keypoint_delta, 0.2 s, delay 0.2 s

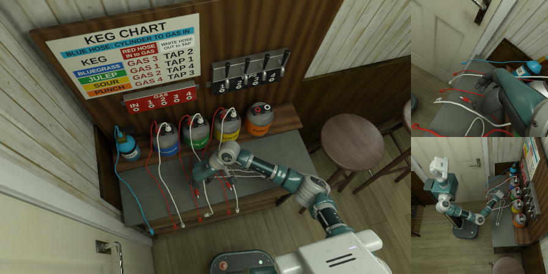R -13 1149 323, -2 99 -13, -96 -6 -26, 26, tips 15 26 124, 24 68 125, 6 67 125, -10 40 66, -21 39 59. Base. Camera 2057, 0 91 42, 100 0 0

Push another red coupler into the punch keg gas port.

R476576497515499510507504504t500500500i501501500m500501500r500500500l500500500 B500500500
